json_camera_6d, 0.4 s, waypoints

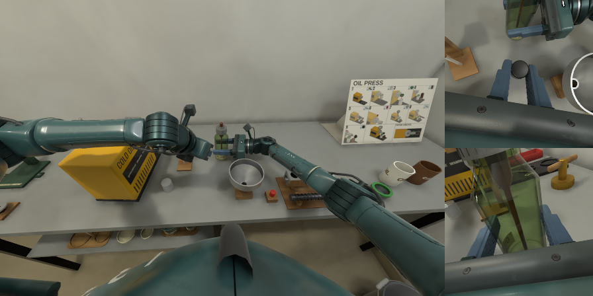R -21 -6 643, -97 1 23, 17 -67 73, 57. L -58 11 489, 30 21 93, 88 33 -35, 22. Base. Head 3 43. Camera 492, 0 -74 -68
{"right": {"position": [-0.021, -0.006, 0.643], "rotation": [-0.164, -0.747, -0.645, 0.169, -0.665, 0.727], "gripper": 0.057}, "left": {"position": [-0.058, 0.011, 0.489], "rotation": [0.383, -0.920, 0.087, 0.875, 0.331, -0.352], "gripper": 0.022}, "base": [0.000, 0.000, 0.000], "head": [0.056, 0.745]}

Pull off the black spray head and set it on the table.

{"right": {"position": [-0.020, 0.002, 0.649], "rotation": [-0.176, -0.746, -0.642, 0.173, -0.666, 0.726], "gripper": 0.047}, "left": {"position": [-0.037, 0.110, 0.490], "rotation": [0.546, -0.838, 0.004, 0.723, 0.468, -0.508], "gripper": 0.000}, "base": [0.000, 0.000, 0.000], "head": [0.056, 0.745]}
